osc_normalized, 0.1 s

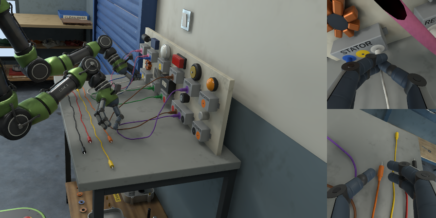R 467 -153 49, -4 -82 -57, -89 -23 40, 20, tips 0 -19 145, 12 18 147, -12 18 146. L 710 349 49, 81 8 -58, -19 -90 -39, 0, tips 0 3 143, 12 1 144, -12 -8 146. Base. Camera 229 -1190 580, 35 85 -39, 93 -35 9

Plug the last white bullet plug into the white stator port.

[0.000, 0.000, 0.000, 0.000, 0.000, 0.000, 0.69, 0.000, 0.000, 0.000, 0.000, 0.000, 0.000, 0.000, 0.000, 0.000, 0.008, 0.000, -0.001, 0.000, 0.000, 0.000, 1.00, 0.000, 0.000, 0.000, 0.000, 0.000, 0.000, 0.000, 0.000, 0.000, 0.000, 0.000, 0.000]
